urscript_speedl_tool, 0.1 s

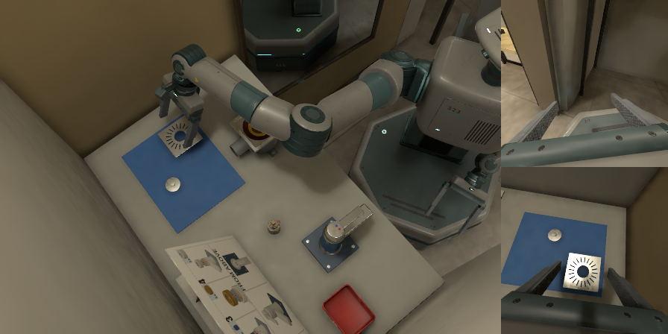R -309 1256 626, -32 92 -24, -61 0 79, 114. L 577 1800 479, -53 50 -69, -85 -23 48, 128. Base. Camera 2150, -7 93 37, 100 7 0

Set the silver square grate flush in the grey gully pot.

speedl(in_tool([-0.007, -0.005, 0.018, 0.00, 0.00, 0.00]), a=5) # right
rq_move(29) # right
speedl(in_tool([0.000, 0.000, 0.000, 0.00, 0.00, 0.00]), a=5) # left
rq_move(0) # left
set_base([0.000, 0.000, 0.00])
